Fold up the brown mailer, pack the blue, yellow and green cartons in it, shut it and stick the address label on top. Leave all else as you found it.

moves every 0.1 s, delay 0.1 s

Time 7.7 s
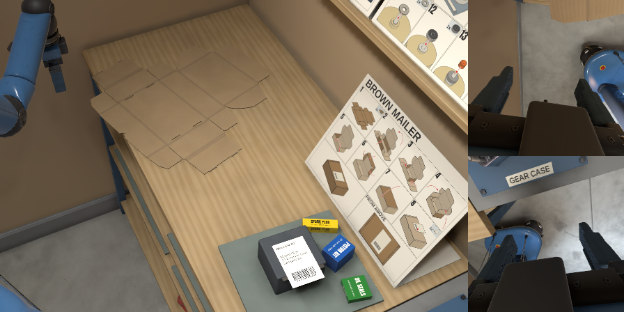C548 R532786343500600500536500407094e454746345 L377787575500600500536500407094e370746497

hold
R500497500 L500497500
R500490500e500491500 L500490500e500491500
R500481500e500482500 L500481500e500482500
R500476500e500478500 L500476500e500478500
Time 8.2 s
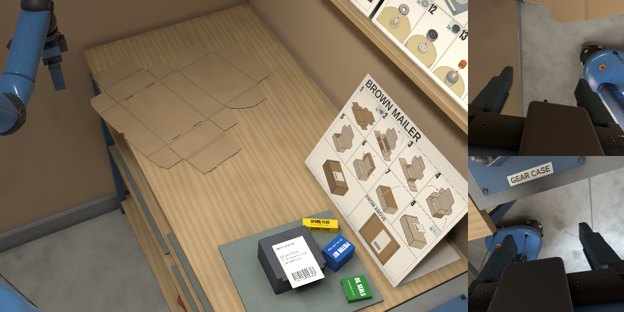C548 R532782343500600500536500407094e454742345 L377782575500600500536500407094e370742498

R499475499e501479500 L499475500e500479501
R500478499e500480500 L500478500e500480501
R500484500e499481500 L500483500e500481499
R500491500e498485500 L500491499e500485498
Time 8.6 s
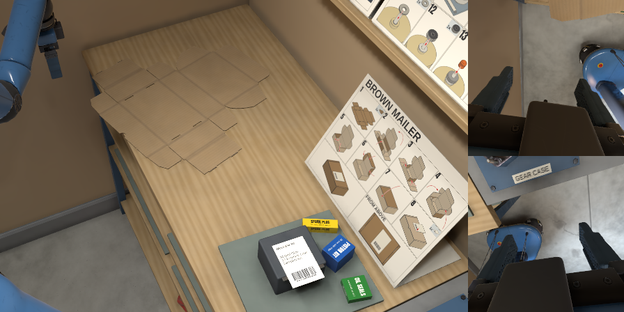C548 R532773343500600500536500407094e454735345 L377773575500600500536500407094e370735498

hold
hold
hold
L500499501
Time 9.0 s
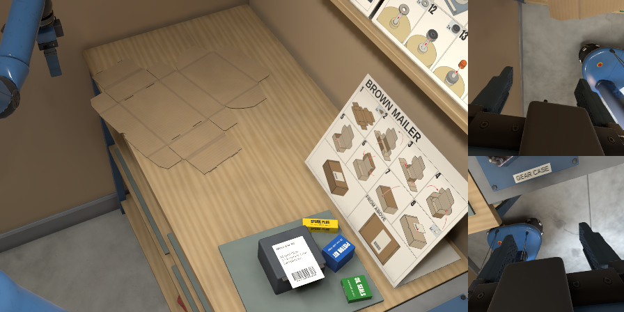C548 R532772343500600500536500407094e454731345 L377772575500600500536500407094e369731497

R500499501500500500460 L500500500500500500460
R493502515501499499460 L508502490501499499460
R483505534501497497460 L519505476502497497460
R477507545502496497500 L526507468502496496460
R477507547502496497460 L526507467502496497460
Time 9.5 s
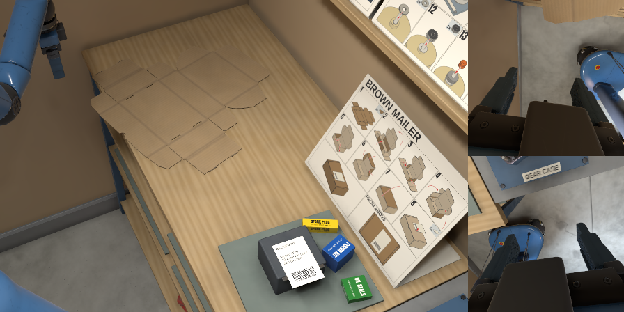C548 R528773350502600501538500407080e449734348 L381773570502600501538500407074e370734492

R477508547502496497460 L526507468501496497460
R477508547503495497460 L527508467501496496460
R477507547503495496463 L527508467502496496460
R477507547502496496500 L527507468502496496472
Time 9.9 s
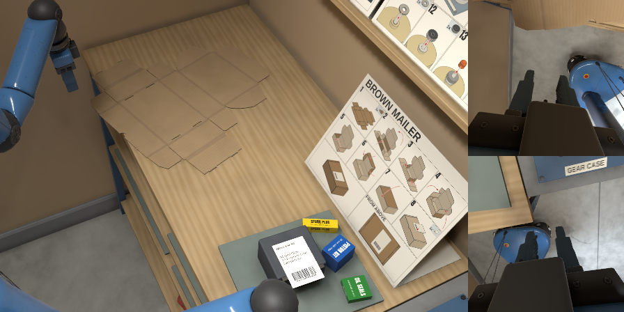C548 R518776371507600504544500410022e438739353 L393777556507600504544501410028e372741478

R477507547502496497500 L527507468502496496500
R477507547503496497500 L526507467502496496500
R477507548503496497500 L526507467501495496500
R477507547503496497500 L527507468501496496500
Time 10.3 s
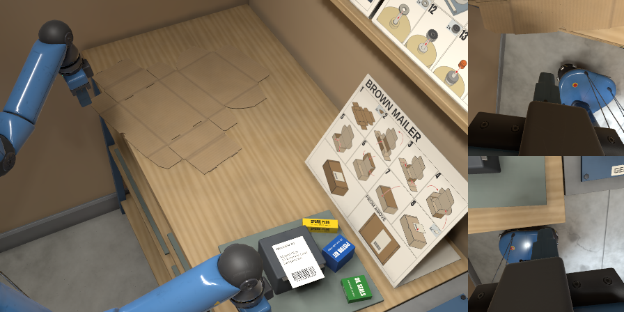C548 R508780392513599508549500413000e430742357 L405780541512599509549502413000e371744464

R478507547503495496500 L527507468502496496500
R477507547502495496500 L527507467502496496500
R477507547502496497500 L526507467502496496500
R477507547503496497500 L526507468502496496500
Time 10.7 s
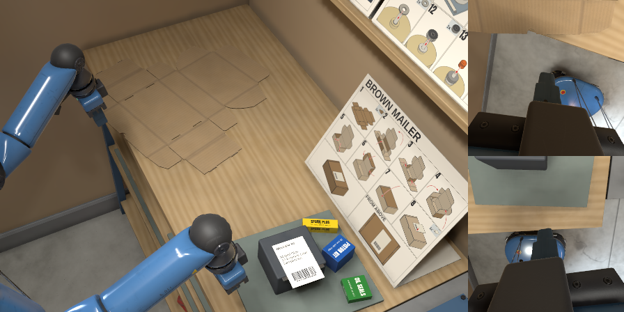C548 R498783413517598511555500417000e424743361 L417783527516598512555501417000e368746453

R477507547503496497500 L527507468502496496500
R478507547502496497500 L526507469501496496500
R484504534502497498500 L518505478501497497500
R494501514 L508502491
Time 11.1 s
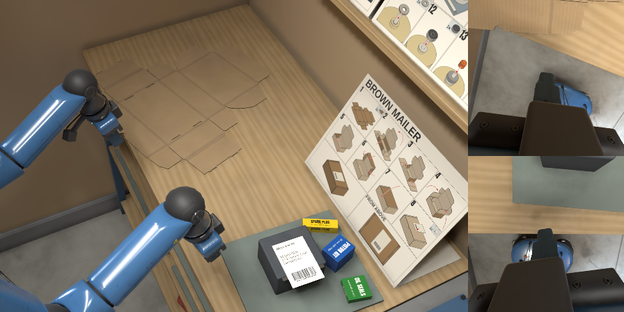C548 R487786435521596516560500420000e422742368 L429786511521596517561501421000e362746445

hold
hold
hold
hold
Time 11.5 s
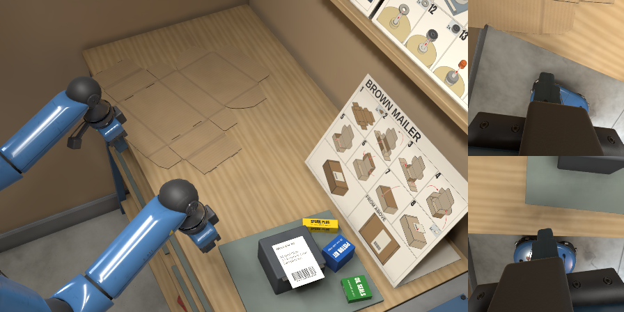C548 R487786437522596517561500421000e422742368 L430787510521596517561501421000e362746445

B500501500
B503506501
B507516502
B510526503
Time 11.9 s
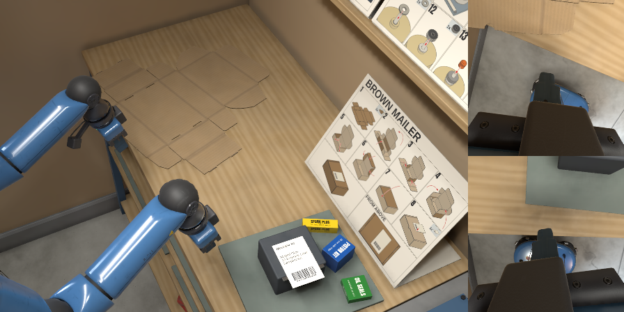C548 R487786438522596517561501421000e422742369 L430786511521596517561501421000e362746446

B513535505
B517543506
B520550507
B522555508
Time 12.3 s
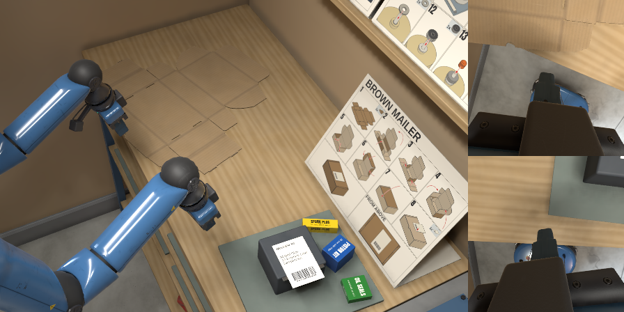C548 R486786455521596518562501422000e422742385 L429786527521596518562501422000e361746461

B524559508
B524560508
B524561509
B524561509
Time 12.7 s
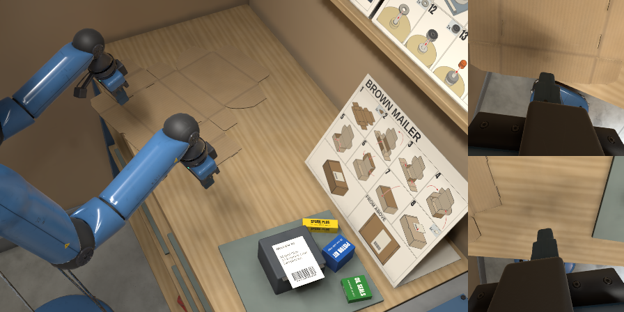C548 R485787486521596518564500423000e423742414 L426787557521596518564501423000e360746489

B523558508
B521554507
B519548507
B517541506
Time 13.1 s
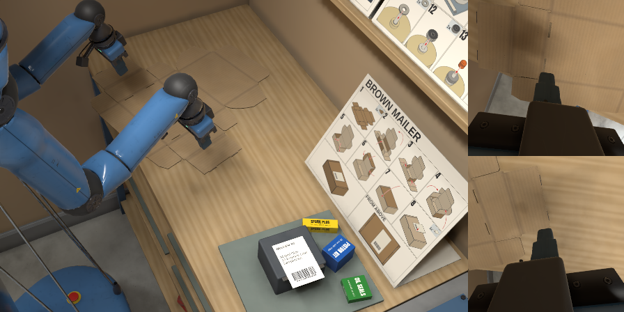C548 R482787517520596518566500425000e422742443 L421787586520596518566500425000e358746516

B513532504
B510524503
B506514502
hold
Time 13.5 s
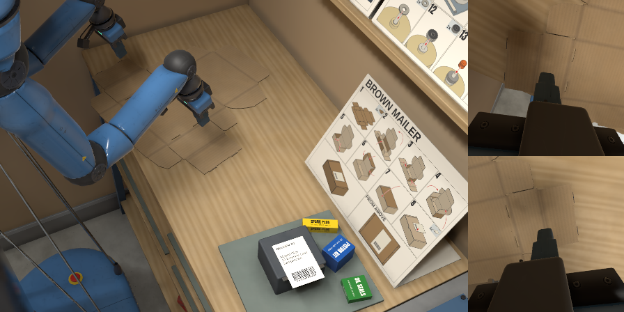C548 R481787535520596518567500426000e422742460 L419787603520596518567500426000e356746532

hold
R514511505500500498500 L509510510501499501500 B500500500
R529523515500500495500 L519523524502499503500
R535529521500501495500 L523529532502499504500
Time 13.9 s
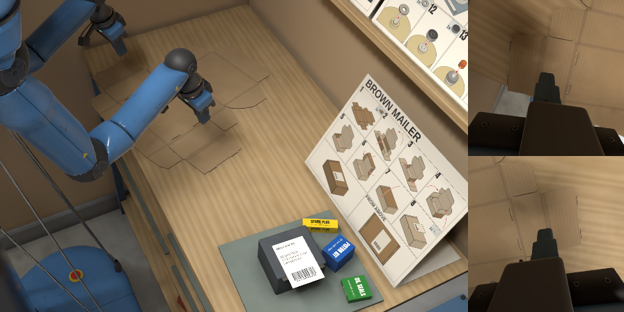C548 R483788536521596518567499426000e423741463 L420788606519596519568501427000e358746535

R535529523500501495500 L523530534501499504500
R534529521500500494500 L521530531501498503500
R529528516501500494500 L518528525502498502500
R518525508 L510524514
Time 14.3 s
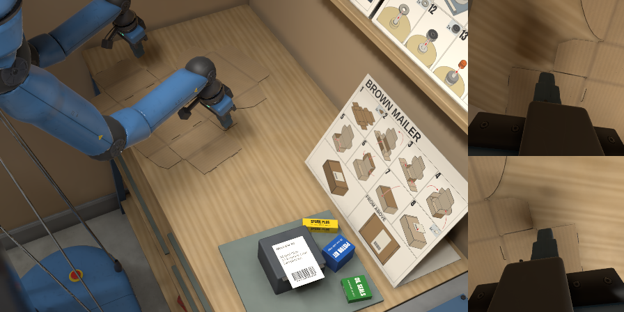C548 R498802546529594517566494425000e432735473 L430802620513597521569506428000e368745548

R508521502 L504521504501500501500
R502517501 L500517501
R500514501 L500514500
R500508501 L500508501
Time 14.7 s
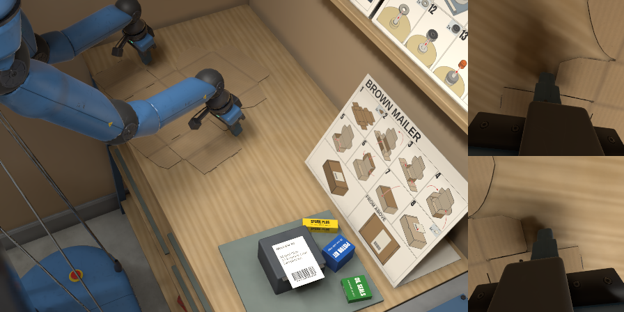C548 R503812548532593518566492425000e438730479 L433812624511597523569509428000e373744552

hold
hold
R496502497 L499500495
R493501494 L499498489
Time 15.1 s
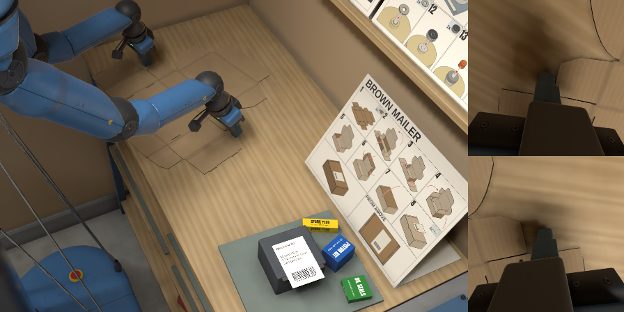C548 R503813548532593519566493425000e438730479 L433813624512597523569508428000e373744552

R493500489499501500500 L501498486
R495500482499502501500 L503498486501501499500
R499500472499503501500 L509498480500503499500
R504500464498504502500 L516499474500505500500
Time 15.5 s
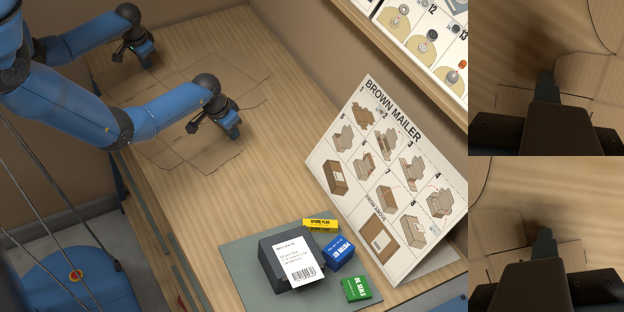C548 R502813544532593518565492424000e434734475 L433813619512597523569509428000e371745549

R506501459498505502500 L521500470500506500500
R507501457498506502500 L522500468500506500500
R506501457498506502500 L522500467500506500500
R505501457498505502500 L522500467499506500500
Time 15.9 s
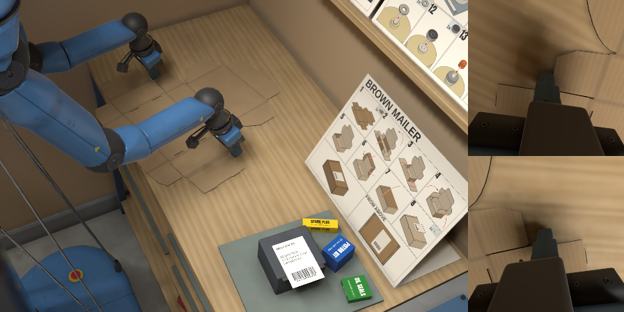C548 R503813527530594513559492420000e430739464 L442813606514596522563509423000e370745545

R504501456498505503500 L521500467499505500500
R505501456498506503500 L521500467500505500500
R505501457498506502500 L521500468500506500500
R505501460498505502500 L520499471499506500500
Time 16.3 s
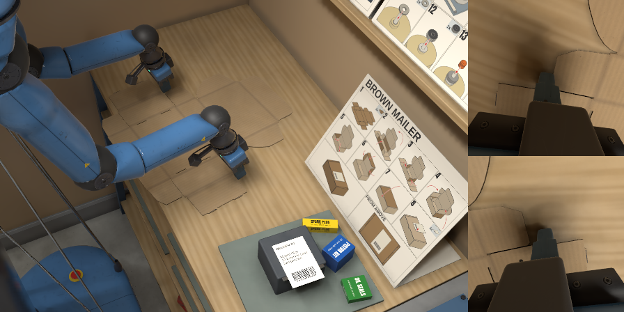C548 R505813508527596509553493415000e427742455 L451813592515597521556509418000e371745543

R503501469498504502500 L515500478499504499500
R501499480499503501540 L509499484500503500540
R494488499500502501540 L501488486501508501500
R486477517500500501540 L493478485503515501500
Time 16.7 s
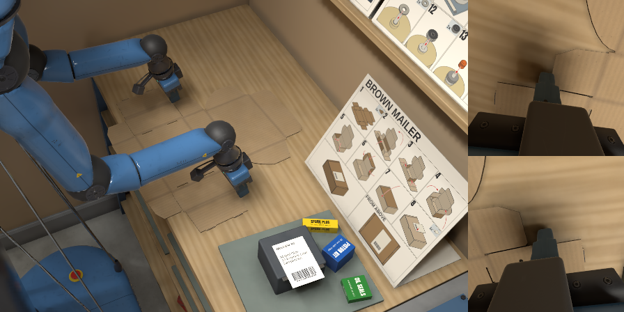C548 R507813494525597505547493412000e424743451 L457812581516597520550509414000e373745542

R475481530501499501540 L483483477504522502500
R465491535502499502540 L477494468506528504500
R461496537502499502540 L476499463506530504500
R461498537503499502540 L476500462506531504500
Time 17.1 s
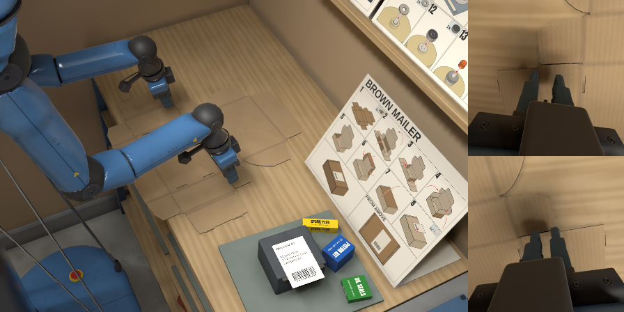C548 R497806505523597507548495412024e420744451 L452806571519596521521517404031e363746537

R462498537503500502536 L477500462506531504500
R464498534503500503500 L477500462506530504500
R478498522502499502500 L477500462506530504500
R493499508 L477500462506531504500
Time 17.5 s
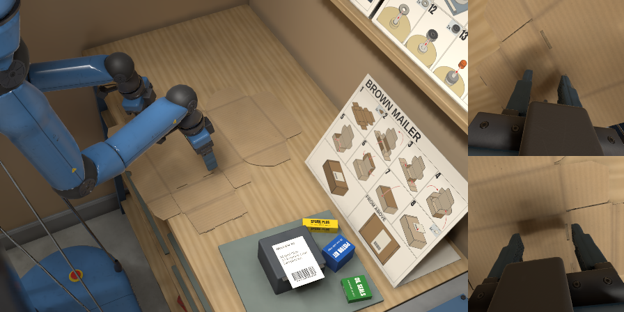C548 R480805521520597510548499412074e417744453 L441806554523595520474526407040e348746535

L477500461506531504500
L477500461506530504500
L477500461506530504500
R500500500 L478501464505528504500
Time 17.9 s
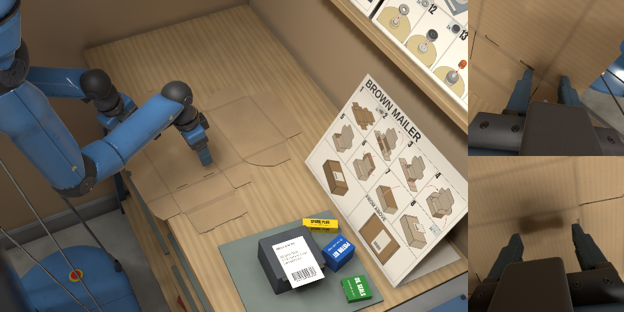C548 R478805523520597511549500413074e417744454 L431806537526595518434531432040e337744540

L486501478502517503500
L495500493500506501500
hold
hold
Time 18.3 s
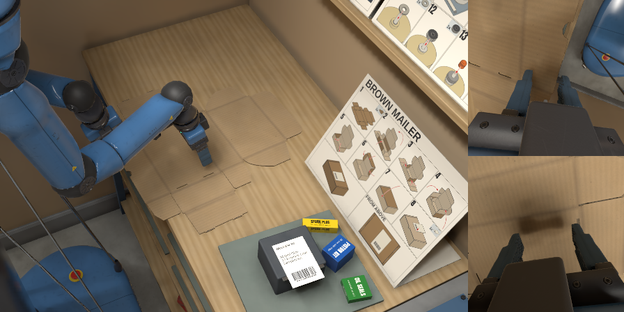C548 R478805523520597511549500413074e417744454 L424806528527595516417532454040e333742545

hold
hold
R499514500 L500512499
R499528500 L501524498
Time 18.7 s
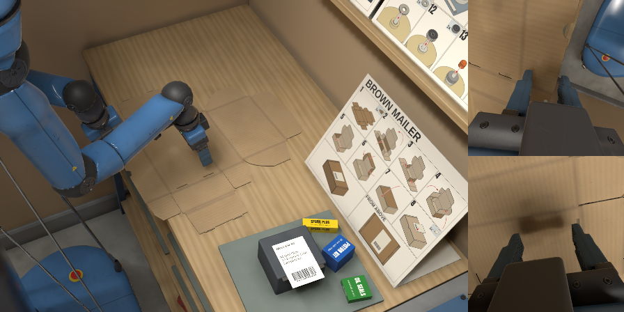C548 R478805523519597511549500413074e417744454 L425806528527595515417531454040e333742545

R499528500 L501523499500499501500
R500520500 L502516501
R500517499 L506507504500500500500
L511497507
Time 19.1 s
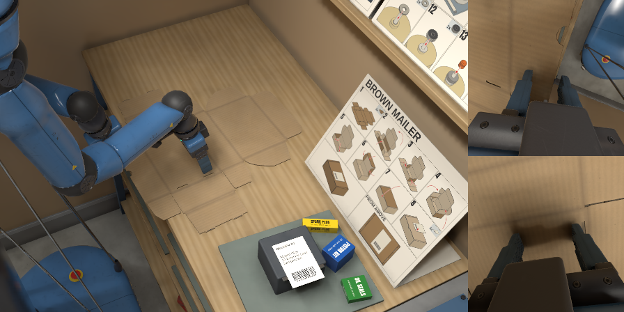C548 R478812523520597511549500413074e417744455 L425815527527595516417531453040e336743544

L513486508
L514476507
L518472509500500500500
L524473511499500500500
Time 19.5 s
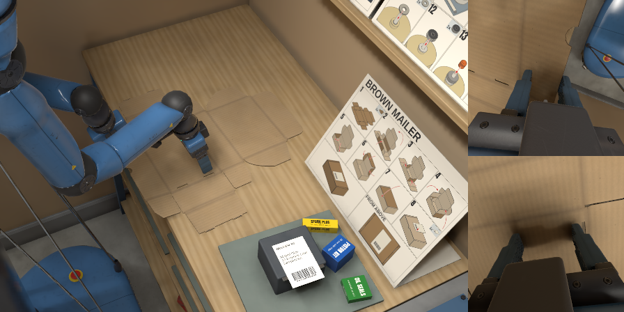C548 R478812523520597512549500413074e417744455 L427809529526595516417530453041e337744542

L530479513498500501500
L533485516498499503500
L534493518499499503500
L533499518499499501500
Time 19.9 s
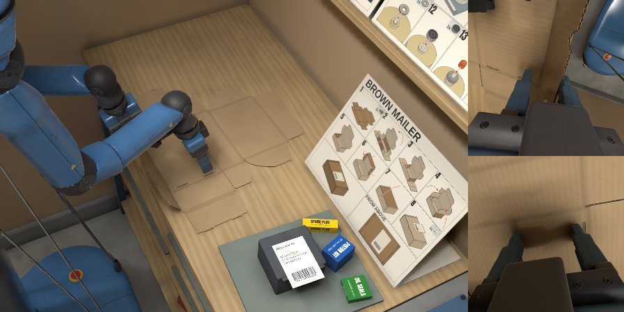C548 R478812523521597512548500412074e418744455 L436800534522597513416526453041e345745538

L531505517
L528510517
L519509511
L507503504501500500500
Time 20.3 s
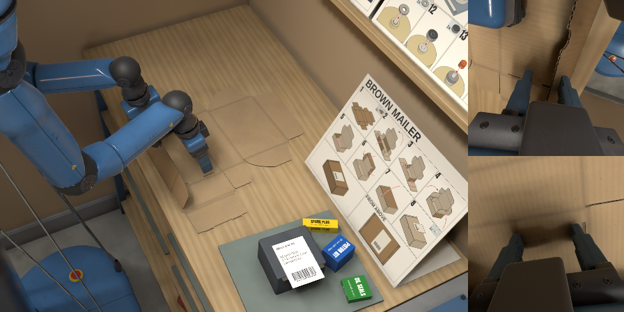C548 R478812523521597512548500412074e418744455 L448801540521597511416524452040e357746536

L490495495
L476492488
L469498492
L468507502501500499500
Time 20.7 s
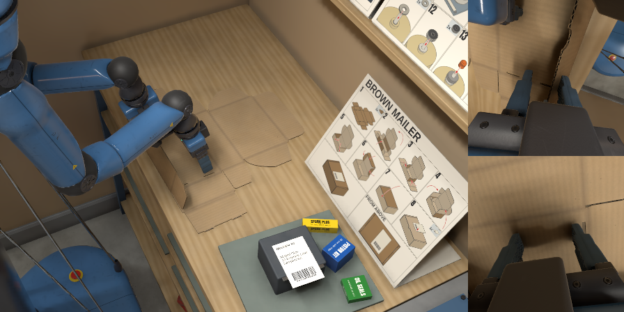C548 R478812523521597511548500412074e418744455 L442800538521597512416524452040e349746537

L472514516501500498500
L478517526501500498500
L483517532501500498500
L487517532501500498500
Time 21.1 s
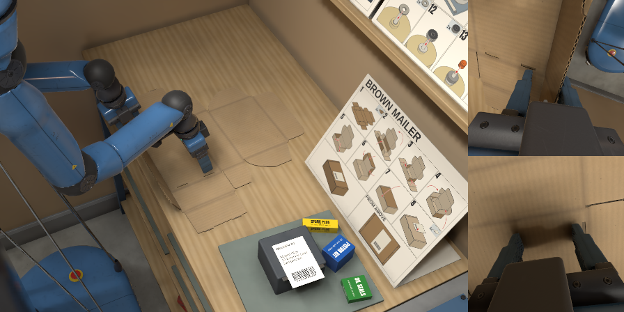C548 R478812523521597512548500412074e418744455 L431804544524596514416527453040e338744536

L494511520
L500504507
hold
hold
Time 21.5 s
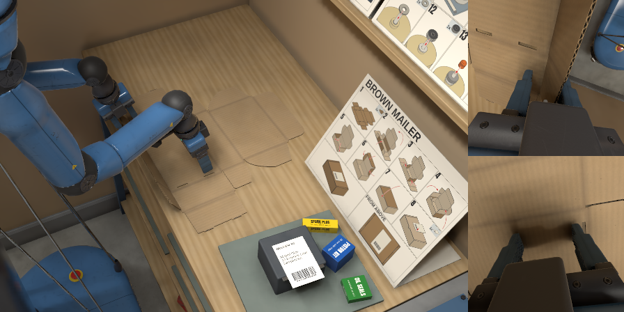C548 R478812523521597511548500412074e418744455 L427809552526596514417529453040e334743533

hold
hold
L504501502
L505502502
hold
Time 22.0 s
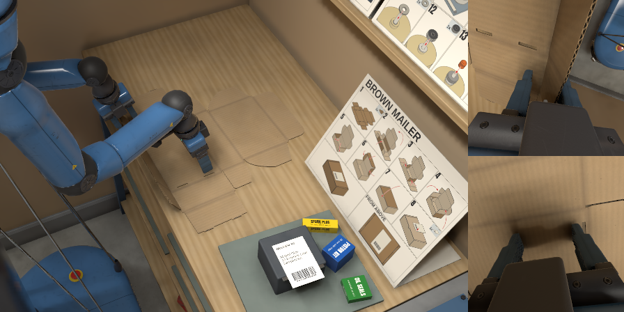C548 R478812523521597511548500413074e418744455 L427809552526596514417530453040e334743533

hold
hold
L508499513499501500500
L514497524497502500500
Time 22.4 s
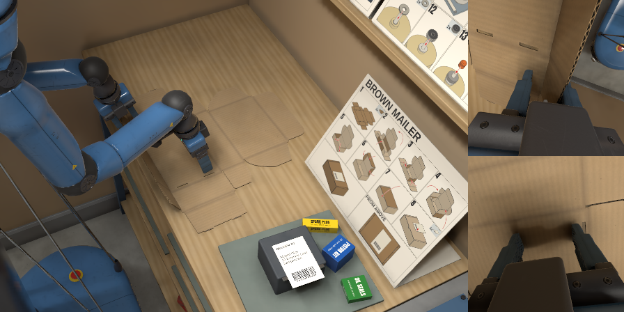C548 R478812523521597511548500413074e418744455 L428809553526596514417529453040e335743533

L520496524493496501500
L523497517488489501500
L525498508485485501500
L524500500484482502500
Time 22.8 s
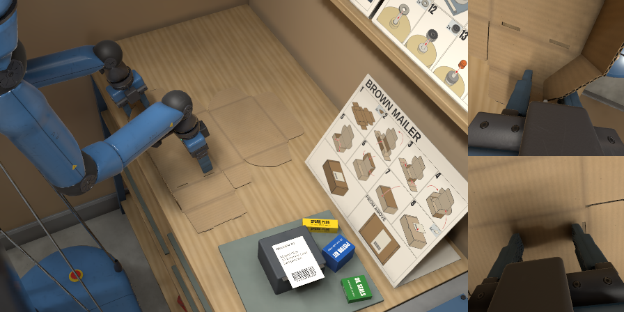C548 R478812523521597511548500413074e418744455 L436807561525597504422522442040e345745532

L521501494485480502500
L517502490486479503500
L510503485488478504500
L506502482490477504500
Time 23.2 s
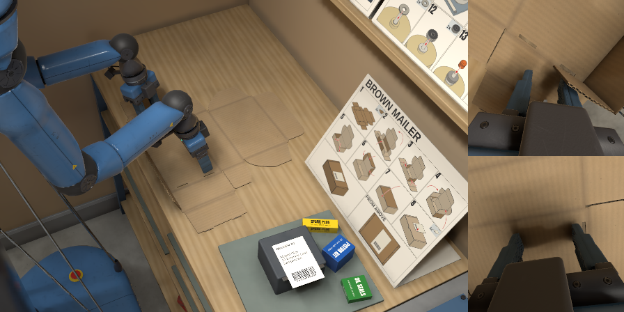C548 R478812523521597511548500413074e418744455 L443807558522597489443504418040e356746535

L505502479492478505500
L506502478494479506500
L498505478495480506500
L488508480496482506500
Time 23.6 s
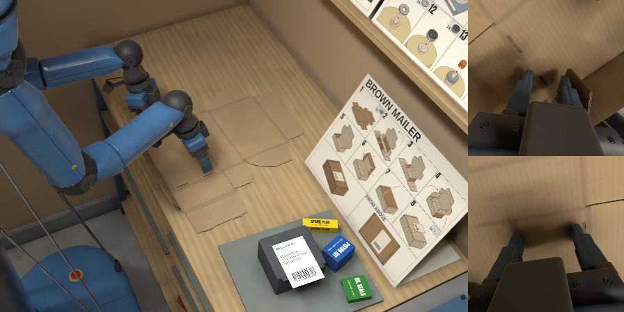C548 R478812523521597511548500413074e418744455 L444808548519597486473492404040e357746536

L489507488497489504500
L498502499499499501500
L507498515502512497500
L512495529505523493500
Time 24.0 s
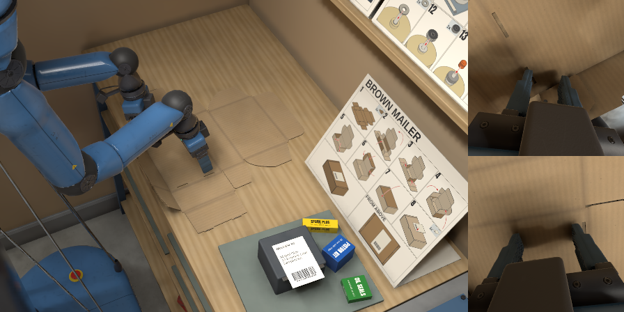C548 R478812523521597512548500413074e418744455 L441809546518597486479490403040e354746535

L510496534507529492500
L507497531509529493510
L506498526509515498500
L507498522507498502500
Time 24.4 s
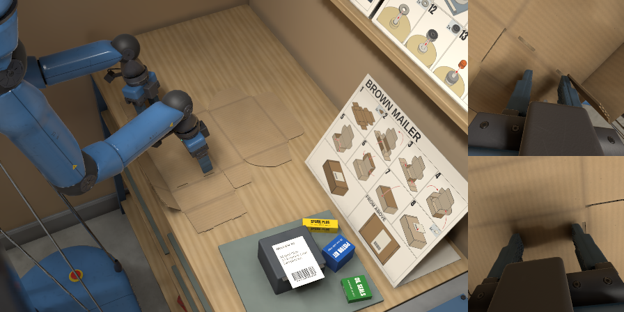C548 R478812523521597511548500413074e418744455 L444807558522597489446503416040e357746536

L512498518502482505500
L517498514497471507500
L519498513494466507500
L519498514494465507530
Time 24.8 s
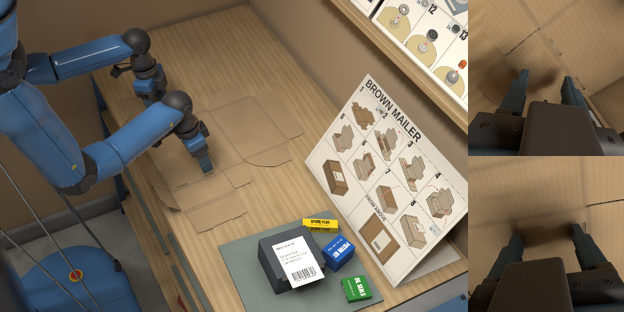C548 R478812523521597511548500413074e418744455 L449806565517598495474500403050e364746538

L524499515495465508500
L531501517495466508500
L540504520495467508500
L543505522496471507500
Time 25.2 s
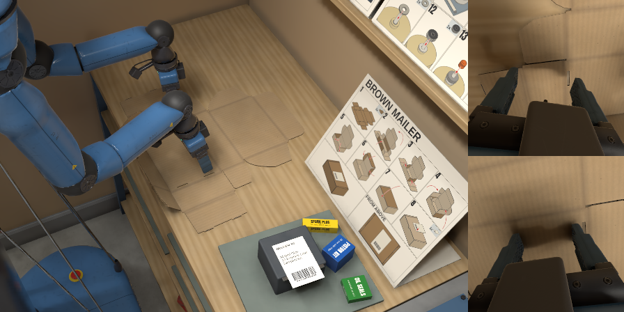C548 R478812523521597511548500413074e418744455 L460805571508599494527492404080e379744544

L530503514498482505500
L511502505
hold
hold
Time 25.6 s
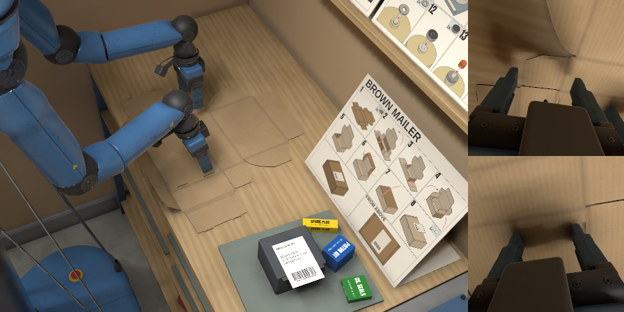C548 R478812523520597511548500413074e418744455 L469806576504600493548492412080e394738551

hold
hold
L502503501
hold
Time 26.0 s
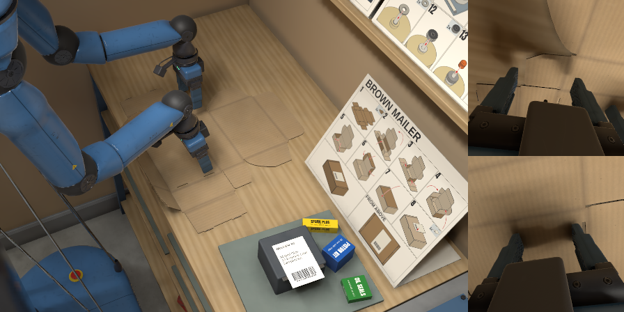C548 R478812523521597511548500413074e418744455 L469806576504600493547492412080e394738551

hold
hold
L503509501
L503517500
L503517500
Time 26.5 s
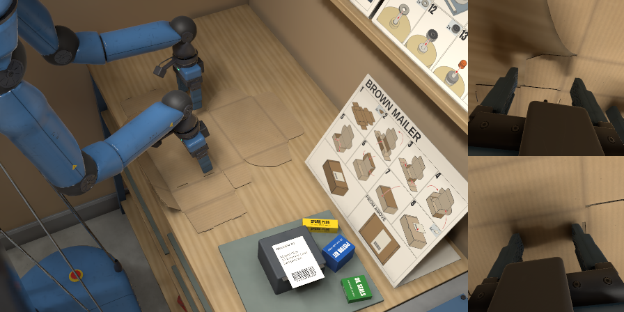C548 R478812523521597511548500413074e418744455 L469808576504600493547492412080e394738551

L503513500
L504508497
L505503494
L507502493
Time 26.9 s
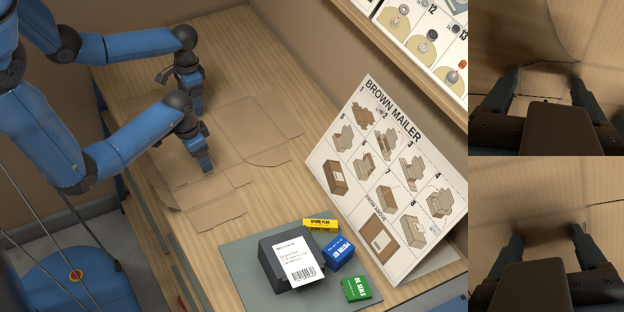C548 R478812523521597511548500413074e418744455 L469813575504600493547492412080e395737551

L507501494
L506497494498500499500
L506492496495500497488
L505487497491501495500
